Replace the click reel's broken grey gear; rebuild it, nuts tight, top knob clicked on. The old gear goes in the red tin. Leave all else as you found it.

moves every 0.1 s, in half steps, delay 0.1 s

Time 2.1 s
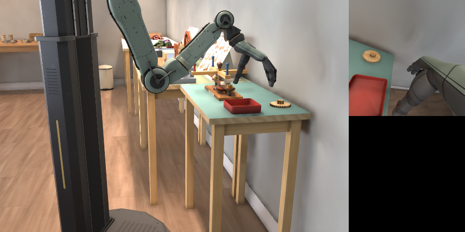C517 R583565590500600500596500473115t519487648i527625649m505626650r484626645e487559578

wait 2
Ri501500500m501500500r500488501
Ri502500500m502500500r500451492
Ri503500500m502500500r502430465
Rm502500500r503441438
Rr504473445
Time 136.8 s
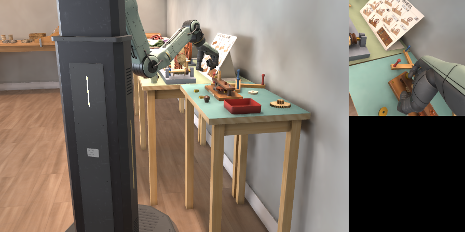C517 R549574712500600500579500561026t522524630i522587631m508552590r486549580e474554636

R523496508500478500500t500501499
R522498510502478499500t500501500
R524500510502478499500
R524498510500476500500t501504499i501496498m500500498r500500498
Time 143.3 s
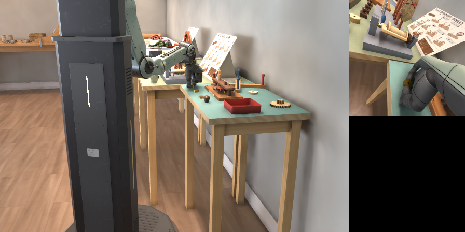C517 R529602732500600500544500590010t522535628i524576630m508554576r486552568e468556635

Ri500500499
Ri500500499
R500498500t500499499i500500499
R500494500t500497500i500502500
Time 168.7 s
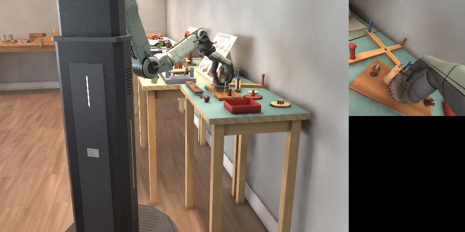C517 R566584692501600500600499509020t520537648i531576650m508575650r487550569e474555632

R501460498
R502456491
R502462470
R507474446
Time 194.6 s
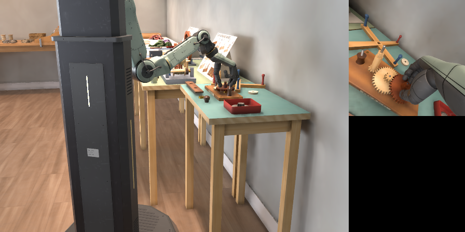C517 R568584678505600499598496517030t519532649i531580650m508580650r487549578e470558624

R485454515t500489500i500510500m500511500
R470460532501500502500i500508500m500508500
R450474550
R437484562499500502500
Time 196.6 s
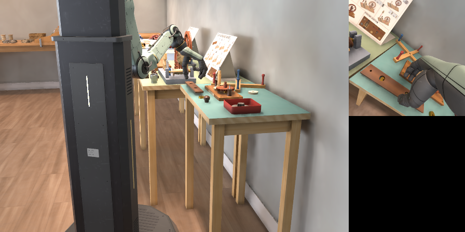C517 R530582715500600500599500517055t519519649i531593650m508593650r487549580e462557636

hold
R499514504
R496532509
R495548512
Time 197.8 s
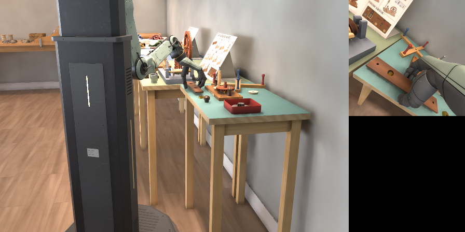C517 R529595718500600500598500517055t519519649i531593650m508593650r487549580e461558634

hold
Rt500503500i500499500m500499500
Rt500506500i500495500m500495500
hold
Rt500504500i500495500m500495500
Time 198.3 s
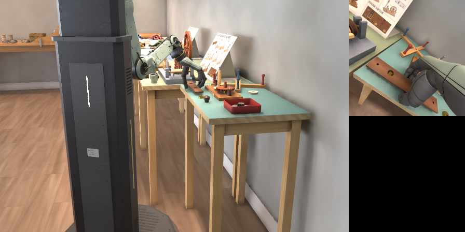C517 R529595718499600500598501517049t519523649i531591650m508591650r487549580e461558635

Rt500504500i500495500m500495500
Rm500495500
Rt500499500i500495500m500499500
Rt501510498i499496499m500496498r500500499
Rt502523495i499491498m500491497r500500496
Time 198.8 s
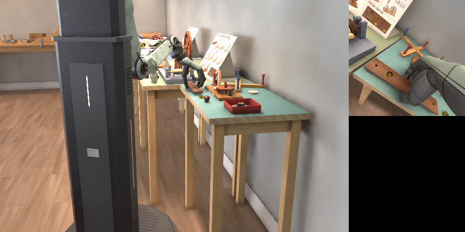C517 R529595718499600500598501517042t519525649i531586650m508586650r487549580e461558635

Rt503533491i498487497m499486496
Rt503530491r500500496
Rt503531491i498484496m499484495r500500497
Rt503530491r500500497
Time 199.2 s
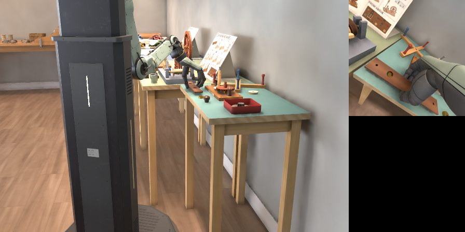C517 R529595718499600500598501517038t520529648i530586650m508586650r487549575e461558635

Ri499483496r500501497
hold
Rr500501497
R500494500
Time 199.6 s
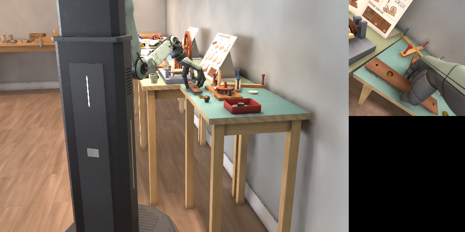C517 R529595718499600500598501517038t520528648i531585650m508585650r487550572e461558635

R500484500r500501497
R503474497
R510464493
R524450483i498484496r500501499
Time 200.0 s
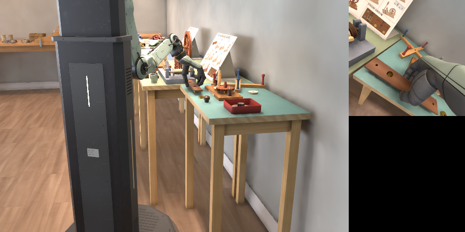C517 R530591717499600500598501517038t519528648i531585650m508585650r487551568e462557635

R538438474
R546428466
R553422462
R557422459
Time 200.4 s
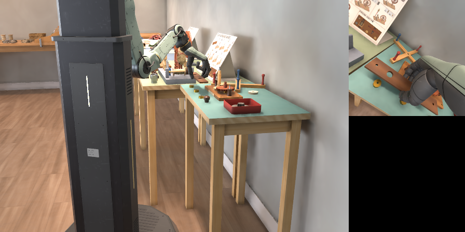C517 R537579712499600500598501517038t520528648i531585650m508585650r487552568e465556636

R557428459
R555446461
R555466461500502500500
R552482462
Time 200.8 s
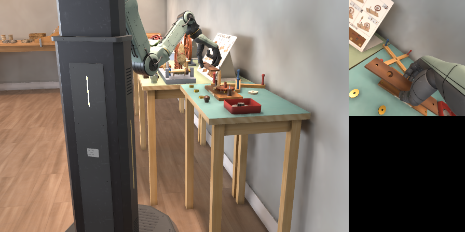C517 R551563702499600500599501517038t519528648i531585650m508585650r487552568e475553639

R550490465
R552498462
R550506463499502498500
R536518473
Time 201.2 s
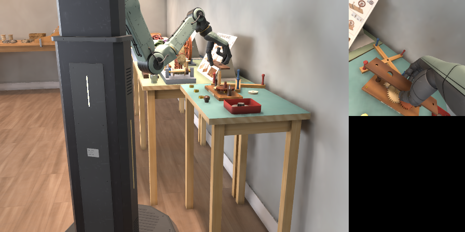C517 R561561695499600501599501517038t519528648i531585650m508585650r487552568e480552638

R519526486
R505528494
R500524500
R498514501
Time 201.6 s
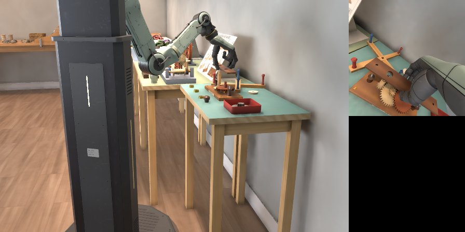C517 R566567691499600500599501516038t519528648i531585650m508585650r487552568e480553635

R500506500
R500502500
hold
hold
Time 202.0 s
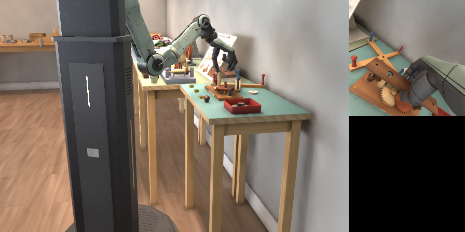C517 R566569691500600500599500516038t519528648i531585650m508585650r487552568e479553634

R498512501498500501500t502531491
R499522502
R501524502
R500524500
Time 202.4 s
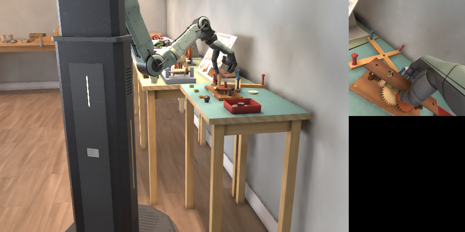C517 R566572691500600499599501516038t519528648i531585650m508585650r487552568e478554634

R499522498
R500518500
R500516500
R500518500
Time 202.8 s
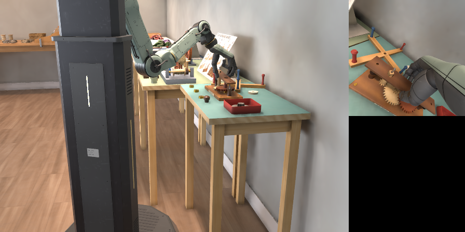C517 R566576691499600500599501516038t519528648i531585650m508585650r487552568e477554633

R500514500
hold
hold
R498500501
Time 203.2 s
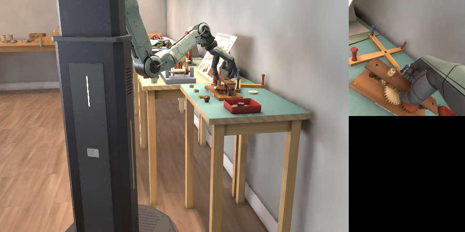C517 R566579691499600500599501516038t519528648i531585650m508585650r487552568e476555632

hold
R500500500
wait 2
R500504500498500499500
R500508500496502499500
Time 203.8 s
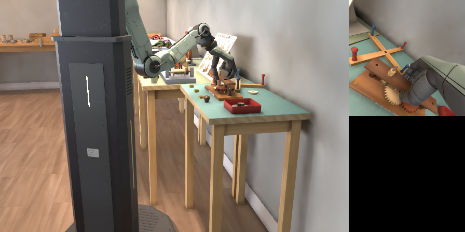C517 R566579691500600499599500516038t519528648i531585650m508585650r487552568e476555632

R500508500
R502506499
R500506500
hold
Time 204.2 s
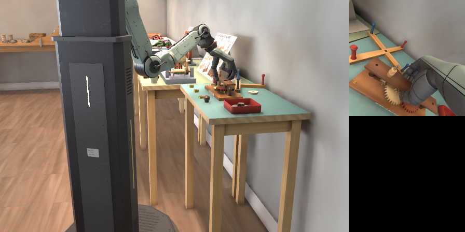C517 R566581691500600498599501515038t519528648i531585650m508585650r487552568e476555632

hold
hold
R499506498
R499512498
R500516500
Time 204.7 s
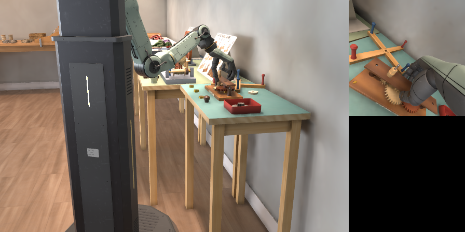C517 R566582691500600498599500515038t519528648i531585650m508585650r487552568e476555632

R500514500
R500512500
R500508500
R500504500
